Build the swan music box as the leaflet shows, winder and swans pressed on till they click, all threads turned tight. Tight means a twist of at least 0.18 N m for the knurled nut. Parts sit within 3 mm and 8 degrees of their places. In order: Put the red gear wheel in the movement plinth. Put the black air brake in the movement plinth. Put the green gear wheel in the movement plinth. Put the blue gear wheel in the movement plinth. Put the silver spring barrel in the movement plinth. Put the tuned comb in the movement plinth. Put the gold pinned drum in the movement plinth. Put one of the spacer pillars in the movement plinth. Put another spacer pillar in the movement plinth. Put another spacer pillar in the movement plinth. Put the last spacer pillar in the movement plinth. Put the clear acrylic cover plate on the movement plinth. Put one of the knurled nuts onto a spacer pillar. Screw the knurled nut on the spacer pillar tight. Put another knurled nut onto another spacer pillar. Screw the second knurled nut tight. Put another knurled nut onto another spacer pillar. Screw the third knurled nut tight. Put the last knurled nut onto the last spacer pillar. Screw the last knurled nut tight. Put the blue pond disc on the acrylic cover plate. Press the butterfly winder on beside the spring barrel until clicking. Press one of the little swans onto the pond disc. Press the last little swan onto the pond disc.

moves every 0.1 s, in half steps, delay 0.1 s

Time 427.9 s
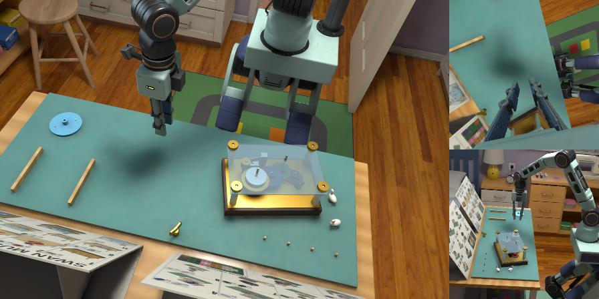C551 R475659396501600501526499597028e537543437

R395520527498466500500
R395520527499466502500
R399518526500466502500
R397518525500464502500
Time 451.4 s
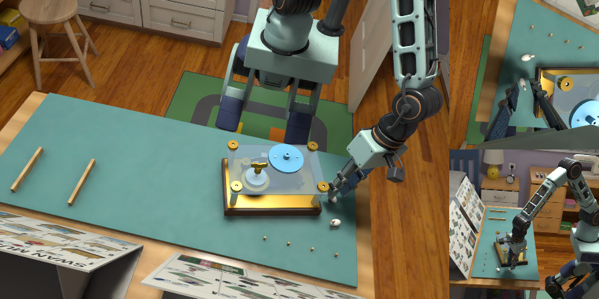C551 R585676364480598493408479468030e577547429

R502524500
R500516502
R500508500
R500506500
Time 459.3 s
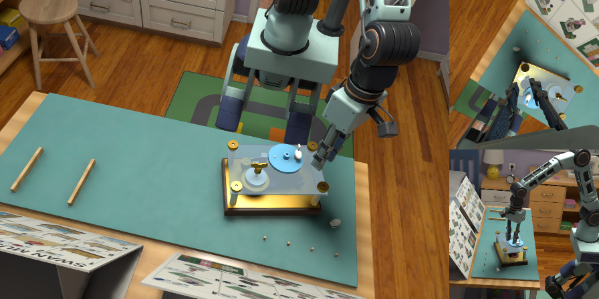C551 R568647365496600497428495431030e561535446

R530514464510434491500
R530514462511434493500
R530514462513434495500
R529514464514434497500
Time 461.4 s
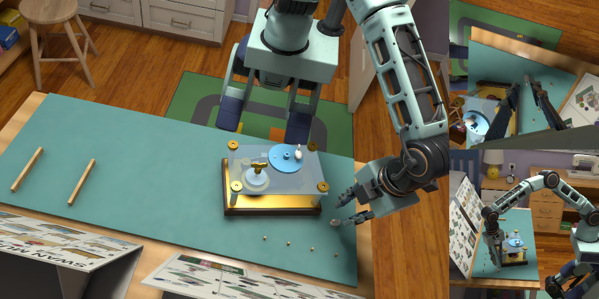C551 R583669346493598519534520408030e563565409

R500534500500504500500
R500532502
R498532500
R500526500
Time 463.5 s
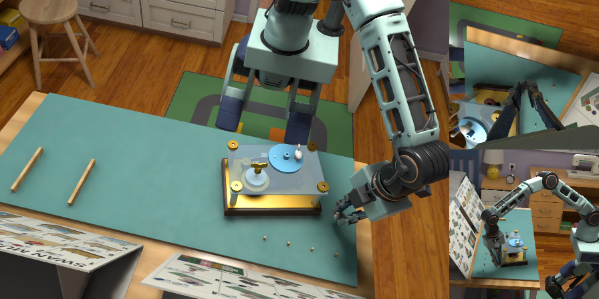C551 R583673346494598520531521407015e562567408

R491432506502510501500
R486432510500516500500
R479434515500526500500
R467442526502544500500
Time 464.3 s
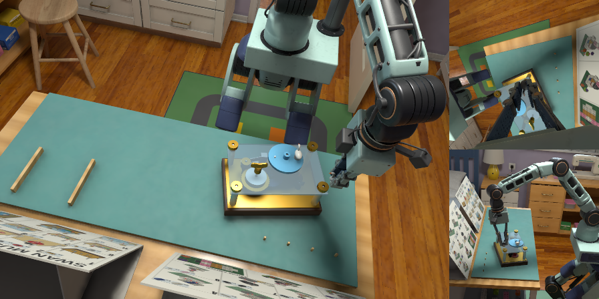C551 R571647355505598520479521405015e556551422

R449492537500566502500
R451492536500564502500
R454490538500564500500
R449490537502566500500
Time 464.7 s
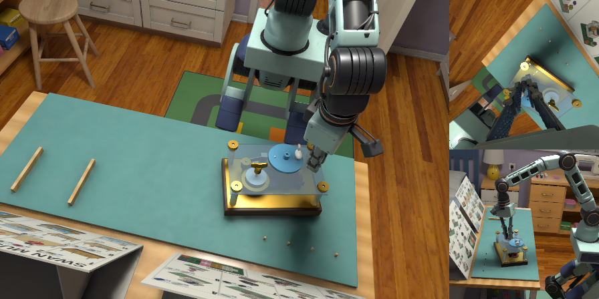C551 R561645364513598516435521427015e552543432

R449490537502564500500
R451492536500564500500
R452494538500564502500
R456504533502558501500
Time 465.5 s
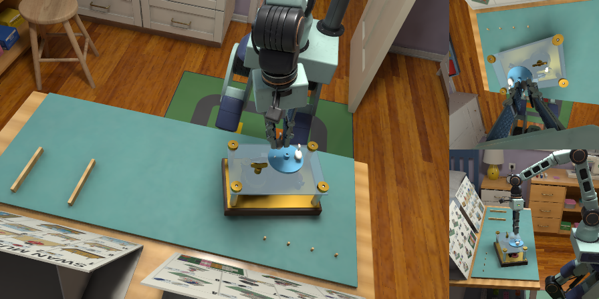C551 R544647377521598501402521495015e550534449

R500510500
R500502500
hold
hold
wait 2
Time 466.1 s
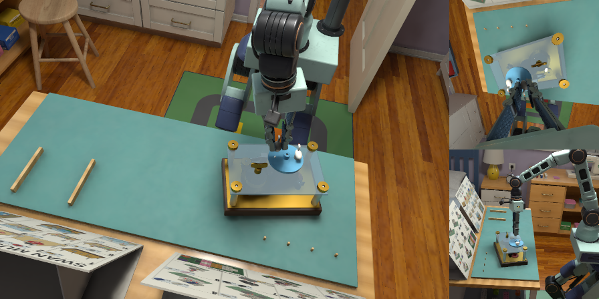C551 R543649377520598502402520495015e550535448

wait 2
R500510500499502496500
R500522498500502492500
R498526499500502492500
R500522498501502494500
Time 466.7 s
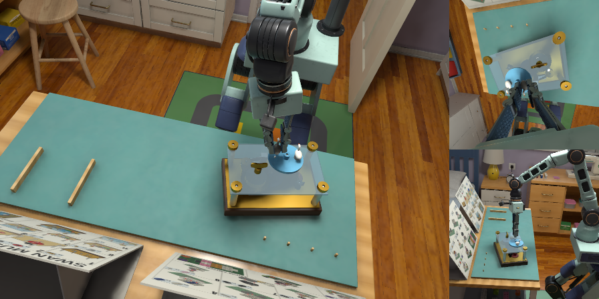C551 R543652377524597501403524496015e549536447

R500518502
R500512500500500498500
R502510500
R500510500
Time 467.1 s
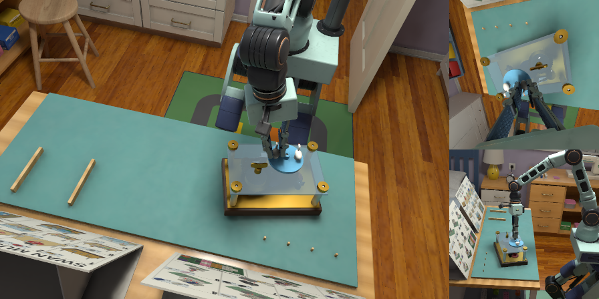C551 R543655377527596501404527497015e547537444

R500514500
R500514500
R500518500
R500518500
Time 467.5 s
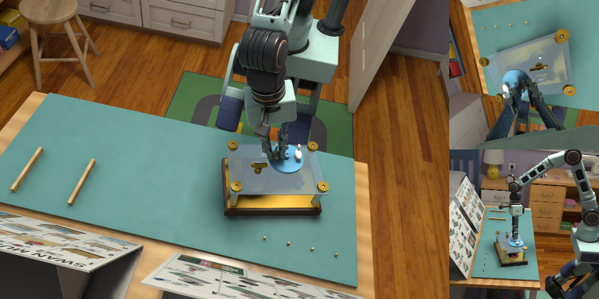C551 R543657377527596501404527497015e546537443

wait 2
R500510500
R500504500
R500500500
R500498500
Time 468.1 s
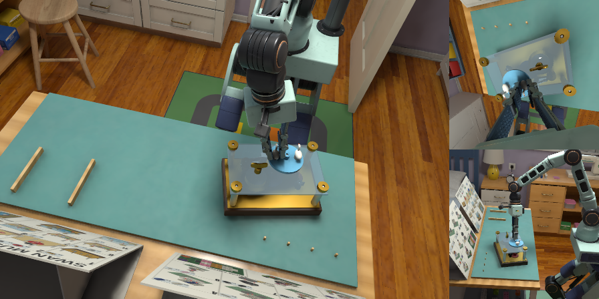C551 R543657377527596501404527497015e546537444

R500496500
R500496500
hold
hold
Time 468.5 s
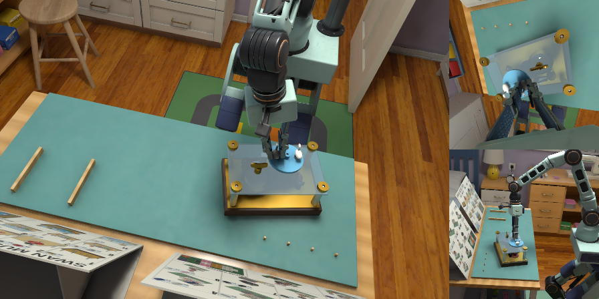C551 R543656377527596501404527497015e547537444

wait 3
R500502500
R500504500500500500510
R500504500500500500508
hold
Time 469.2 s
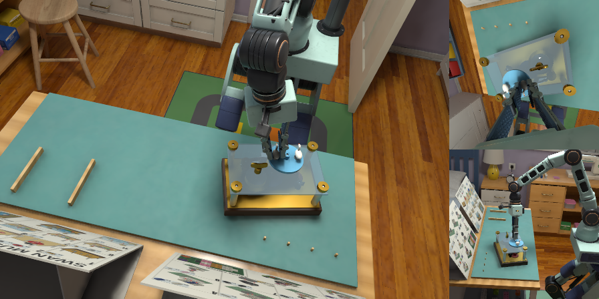C551 R543656377527596501404527497019e546537444

hold
R500496500
R500480500
R499462502500500500540
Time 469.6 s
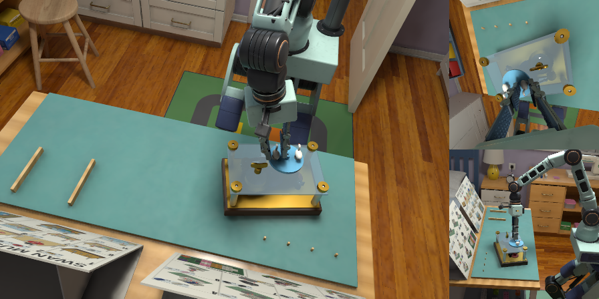C551 R543656377527596501404527497023e547537444

R492450508500500502540
R483442516501500506540
R467444535501500512540
R451452553498500517540
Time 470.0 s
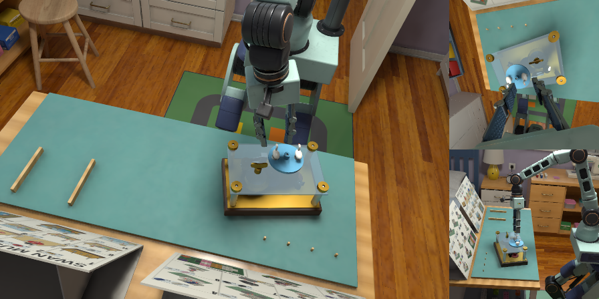C551 R541644379523597501403523497050e549534450

R439458564499500521533
R438464566501500520500
R441470561501500520500
R450474551500500516500
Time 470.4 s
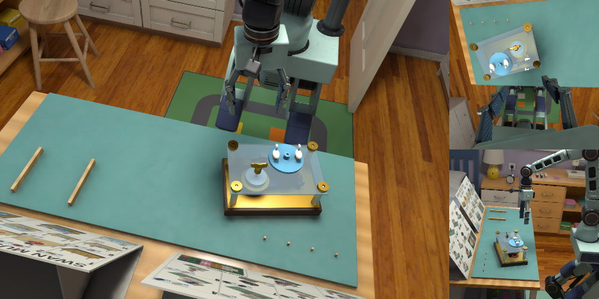C551 R528636393509600500400509497090e553529465

R465482535501500512500
R480490521502500508500
R490496511
hold
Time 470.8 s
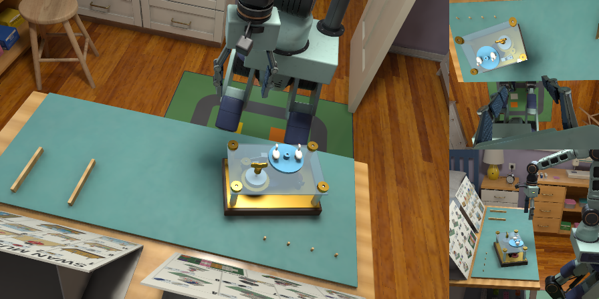C551 R522632400501600500400501497090e556528473

R498498500500500502500
hold
hold
hold
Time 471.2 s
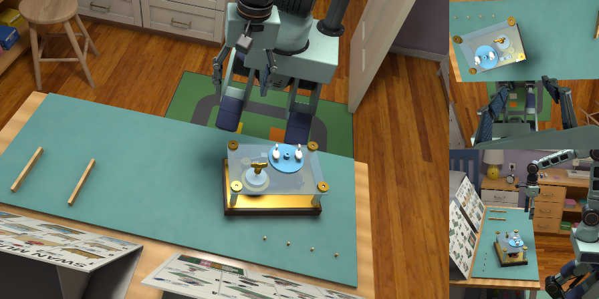C551 R521632401500600500400500497090e556528474

hold
hold
hold
hold
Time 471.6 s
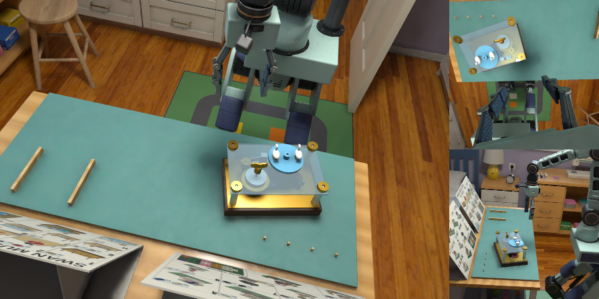C551 R521632401500600500400500497090e556528474

hold
hold
hold
hold
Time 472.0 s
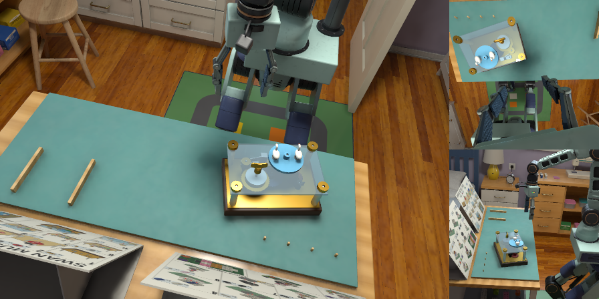C551 R521632401500600500400500497090e556528474

done
